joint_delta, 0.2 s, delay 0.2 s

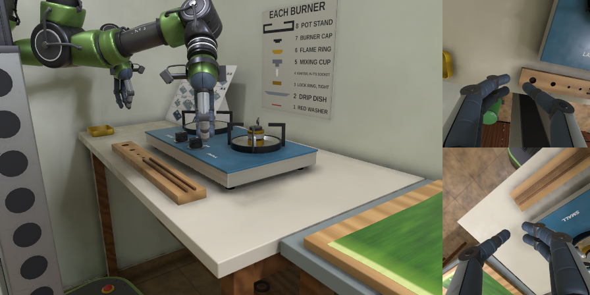R joints 56 -21 124 -38 -91 -110, 169 -476 978, 0 0 -100, 66 75 0, 19, tips 0 -19 145, 12 18 147, -12 18 147. L joints -15 -25 125 39 -92 105, 289 91 972, 0 0 -100, -9 -100 0, 20, tips 0 19 145, 12 -18 147, -12 -18 147. Torso joints 782. Base. Camera -264 -991 1131, 65 71 -27, 73 -69 -3

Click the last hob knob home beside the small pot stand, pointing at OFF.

done
